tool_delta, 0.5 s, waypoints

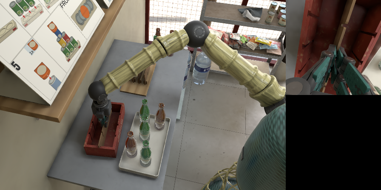R -187 1059 699, 0 100 -1, 99 0 -11, 3. Camera 1167, 0 77 63, 100 0 0

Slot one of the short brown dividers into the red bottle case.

R500500499500500500519
